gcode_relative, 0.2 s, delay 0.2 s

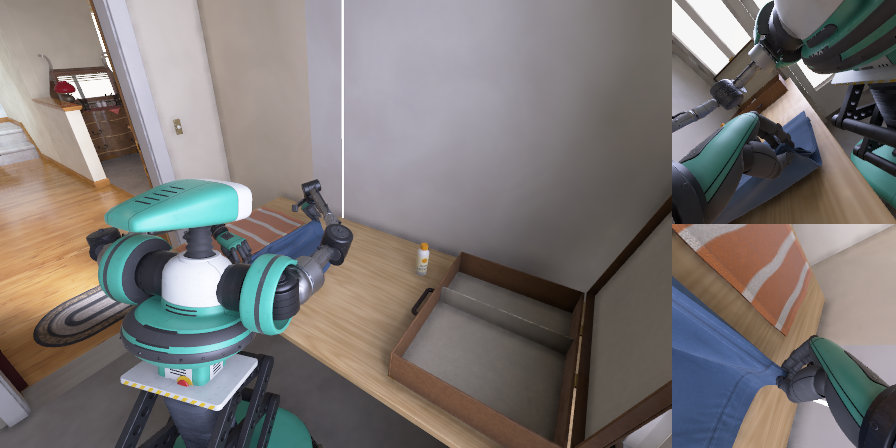R 756 -96 74, 24 -38 -89, 55 81 -20, 0, tips 15 44 122, 17 59 126, 3 53 124, -13 50 122, -28 52 109. L 358 63 75, -16 -38 -91, 34 85 -41, 1, tips 16 -43 123, 26 -58 126, 4 -58 125, -13 -53 121, -28 -54 109. Base. Camera -436 -517 785, 83 23 -50, 26 -97 -1

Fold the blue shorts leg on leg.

T1 G91 G1 X5.2 Y12.7 Z-16.2 A-1.3 B0.7 C-0.6 S0.0
T2 G91 G1 X5.6 Y13.9 Z-16.6 A-1.8 B0.7 C0.0 S0.0
